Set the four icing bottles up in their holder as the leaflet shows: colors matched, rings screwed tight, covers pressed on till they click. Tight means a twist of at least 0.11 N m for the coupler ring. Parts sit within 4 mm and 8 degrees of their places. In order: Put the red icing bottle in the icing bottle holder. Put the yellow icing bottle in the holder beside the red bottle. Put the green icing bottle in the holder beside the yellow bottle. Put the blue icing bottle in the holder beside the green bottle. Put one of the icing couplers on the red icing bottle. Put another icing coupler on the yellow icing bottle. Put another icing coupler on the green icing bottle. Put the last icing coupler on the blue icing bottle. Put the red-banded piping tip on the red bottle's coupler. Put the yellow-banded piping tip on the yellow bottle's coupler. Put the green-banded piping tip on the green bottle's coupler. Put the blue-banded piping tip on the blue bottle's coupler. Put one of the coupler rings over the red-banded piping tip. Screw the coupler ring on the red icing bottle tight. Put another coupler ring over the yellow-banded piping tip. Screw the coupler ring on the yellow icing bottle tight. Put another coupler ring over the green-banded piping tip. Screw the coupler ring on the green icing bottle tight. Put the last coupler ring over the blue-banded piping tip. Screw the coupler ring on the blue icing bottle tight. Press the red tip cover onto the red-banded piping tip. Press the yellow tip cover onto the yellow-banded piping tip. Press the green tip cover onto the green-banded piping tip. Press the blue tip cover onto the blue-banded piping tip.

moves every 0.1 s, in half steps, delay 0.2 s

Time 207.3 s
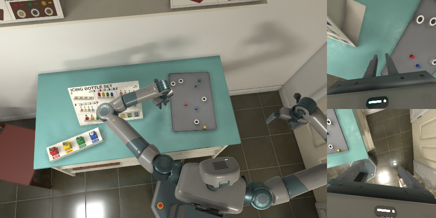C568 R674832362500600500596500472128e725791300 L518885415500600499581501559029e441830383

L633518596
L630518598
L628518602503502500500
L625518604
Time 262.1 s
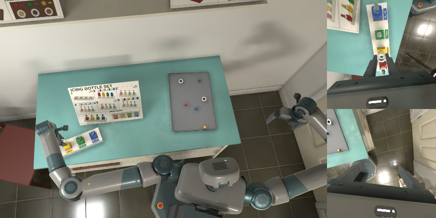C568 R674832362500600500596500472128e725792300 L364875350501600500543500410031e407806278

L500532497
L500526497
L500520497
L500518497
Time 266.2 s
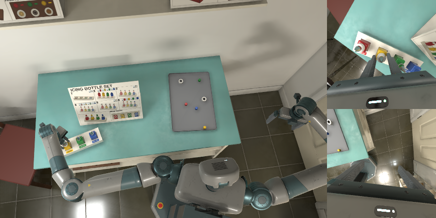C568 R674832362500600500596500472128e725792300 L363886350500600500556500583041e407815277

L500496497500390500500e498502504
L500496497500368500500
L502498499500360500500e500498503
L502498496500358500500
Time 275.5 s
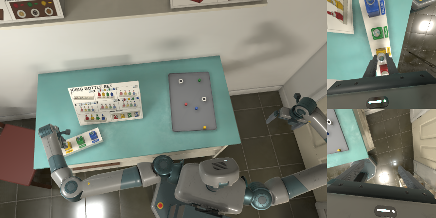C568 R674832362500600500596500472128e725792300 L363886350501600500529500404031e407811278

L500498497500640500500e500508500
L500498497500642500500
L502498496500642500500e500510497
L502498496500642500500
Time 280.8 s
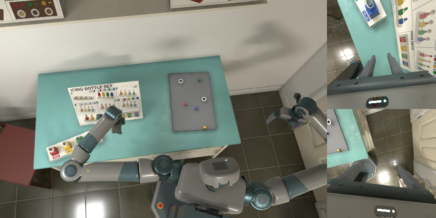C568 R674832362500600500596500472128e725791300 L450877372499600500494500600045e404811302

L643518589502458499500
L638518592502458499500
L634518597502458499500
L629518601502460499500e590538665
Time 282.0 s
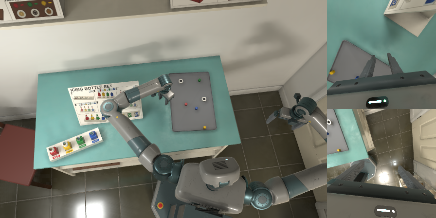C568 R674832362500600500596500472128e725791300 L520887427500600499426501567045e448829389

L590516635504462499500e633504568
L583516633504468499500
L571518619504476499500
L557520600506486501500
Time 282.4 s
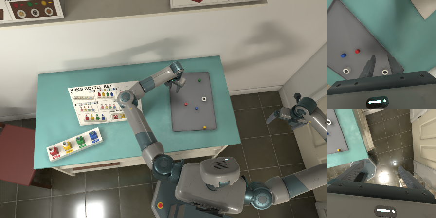C568 R674832362500600500596500472128e725791300 L534890447500600498414501551045e465831398

L535524571
L519522546
L505516524503500500500
hold
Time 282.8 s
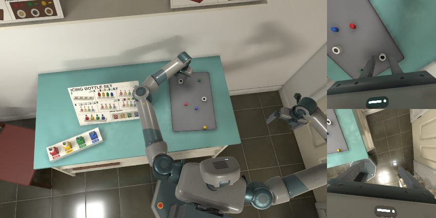C568 R674832362500600500596500472128e725791300 L546894465500600499409500541045e485831406

L497502502
L497500500502500499500
hold
L499498498
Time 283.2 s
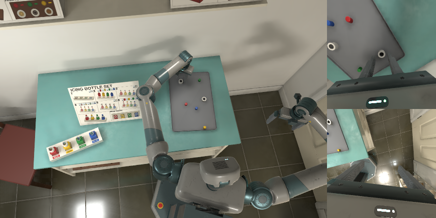C568 R674832362500600500596500472128e725791300 L547896468500600500409500541045e488831406

L499506498
L498520497
L498538497
L496548498
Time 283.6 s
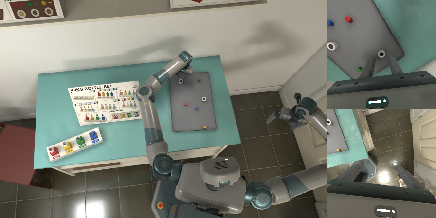C568 R674832362500600500596500472128e725791300 L547897468500600500409500541045e487832406

L497546500
L499536498
L500522497
hold
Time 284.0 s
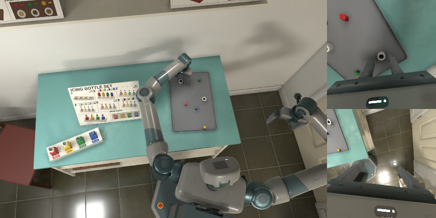C568 R674832362500600500596500472128e725791300 L546904468500600500409500541045e488835406

hold
hold
L499498498500500500481
hold
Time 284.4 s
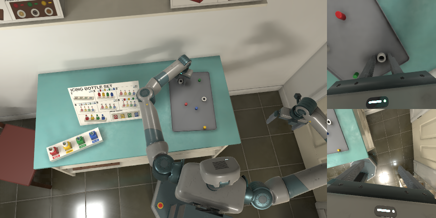C568 R674832362500600500596500472128e725791300 L547907468500600500409500541045e488837405

L499498498
hold
L499488498
L498472497500500500492
L491452484500496500500
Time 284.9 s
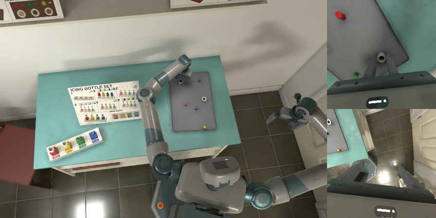C568 R674832362500600500596500472128e725791300 L547907468500600500409500541031e488837405

L476438461500492500500
L457436432500484500500
L438446406500472500500
L425460392499462498500
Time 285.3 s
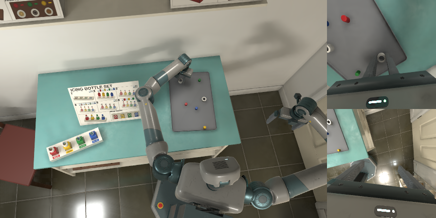C568 R674832362500600500596500472128e725791300 L545899464500600501408500538031e481833404

L417470385497456500500
L413476383497454500500
L412478384497452500500
L408480386497452500500
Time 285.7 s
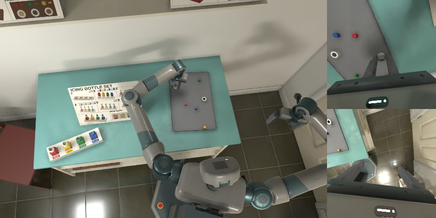C568 R674832362500600500596500472128e725791300 L534893449500600502402500521031e465832398

L405480389497452500500
L403480390497452500500
L399478393497450500500e400474412
L398478396497450500500
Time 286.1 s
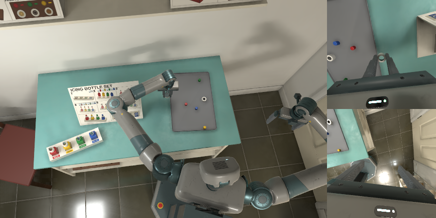C568 R674832362500600500596500472128e725791300 L517889428500600502401500490031e441830383

L395478399497452500500
L393478403497452500500
L390478405497452500500
L388478409497450500500
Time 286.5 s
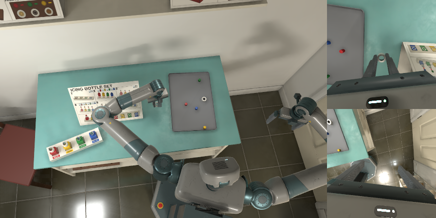C568 R674832362500600500596500472128e725791300 L502886413500600501406501465031e428826370

L385480411497452500500
L383478415498452501500
L381478419498452501500
L381478424498452501500
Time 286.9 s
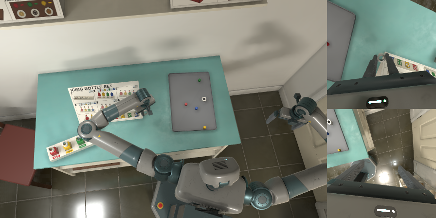C568 R674832362500600500596500472128e725792300 L483883398501600501420501440031e414821348

L376478427498452501500e467462348
L376478430500452500500e479468351
L374478434500452500500e487476355
L372478438500452500500
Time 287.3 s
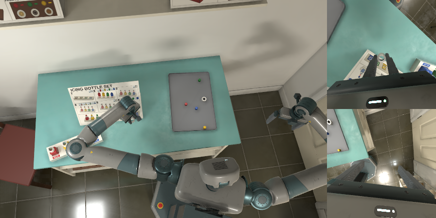C568 R674832362500600500596500472128e725792300 L463879385500600500440500420031e406813321

L372478441498452501500
L370478445498452501500
L366478447500452503500e512482409
L366478450500452503500e513488416
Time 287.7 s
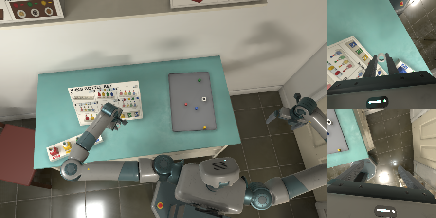C568 R674832362500600500596500472128e725792300 L438876373501600500468500405031e405807292

L364478454500452503500e513488433
L365478458500454503500e512488449
L363478462498456501500e510488463
L368482466501464502500e507494475
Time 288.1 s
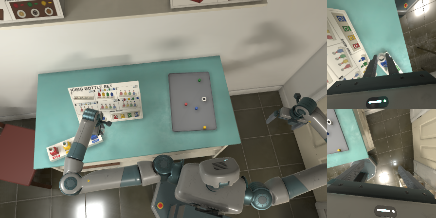C568 R674832362500600500596500472128e725791300 L418873366501600500492500400031e406806282

L376488470501474502500e503498488
L399498478500484503500e501502494
L429508485
L460512493500498503500
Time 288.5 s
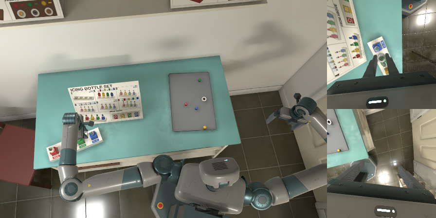C568 R674832362500600500596500472128e725792300 L395870361501600500515500401031e408805276

hold
L495502496
hold
hold
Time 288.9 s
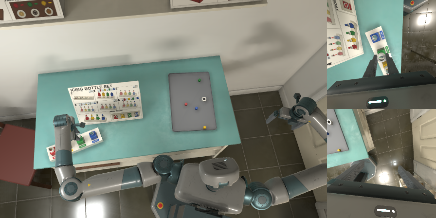C568 R674832362500600500596500472128e725792300 L386872359501600500518500402031e408805277

hold
L493508498
L488518497
L485530496
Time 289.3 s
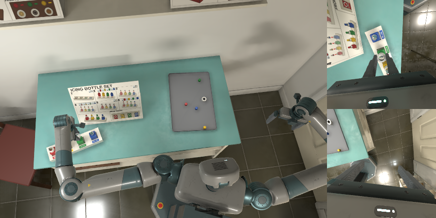C568 R674832362500600500596500472128e725792300 L385872359500600500518500402031e408805277

L489538496
L493540498
L498538497
L500532500
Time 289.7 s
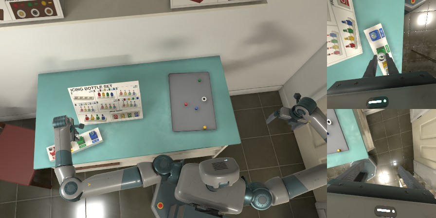C568 R674832362500600500596500472128e725792300 L383876358500600500518500402031e407806277

L502526499e498512501
L502522499e498512501
L502518496e498512501
L500518497
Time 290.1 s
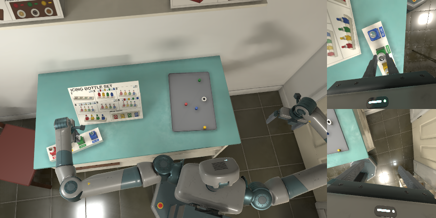C568 R674832362500600500596500472128e725791300 L383883359500600500518500402031e407808277

hold
hold
hold
hold
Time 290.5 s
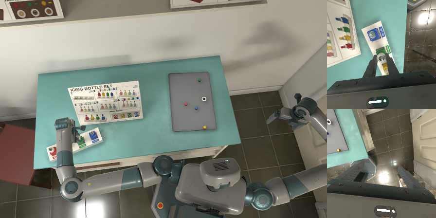C568 R674832362500600500596500472128e725792300 L383883358500600500518500402031e407808277

L500502497
L503484498
L504456499
L510430500
L517430500
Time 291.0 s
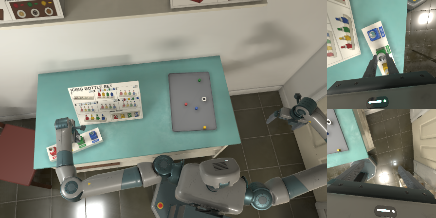C568 R674832362500600500596500472128e725792300 L383883358500600500518500402031e407808277

L519448499e502492496
L514472499
hold
hold
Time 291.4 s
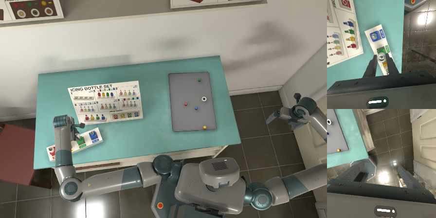C568 R674832362500600500596500472128e725792300 L385872359500600500518500402031e408805277

hold
hold
L495508496
L486520495
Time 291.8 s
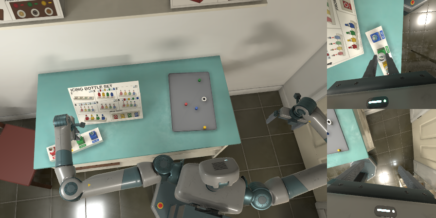C568 R674832362500600500596500472128e725792300 L386871359500600500518500402031e408805277

L484532495
L486538495
L492542496
L498540497501502502500
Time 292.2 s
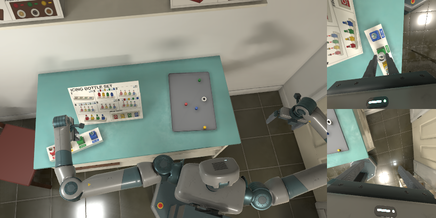C568 R674832362500600500596500472128e725792300 L384875359501600500518500402031e407806277

L500532497501514502500
L502526496501528502500e499514498
L502520496500536500500e498512501
L502518499500538500500e498514501
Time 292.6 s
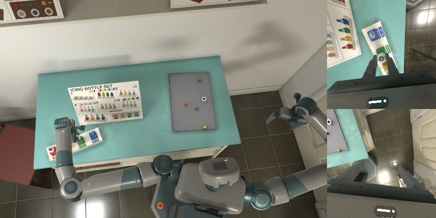C568 R674832362500600500596500472128e725792300 L383882359500600500514500401031e407807277

L502512499500528500500
hold
hold
hold
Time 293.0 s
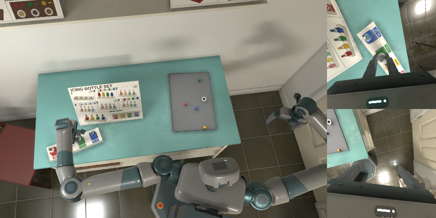C568 R674832362500600500596500472128e725792300 L383885359500600500494500400031e407809277

hold
L500500497499542498500
L500500497500586500500e498508504
L500500497500620500500
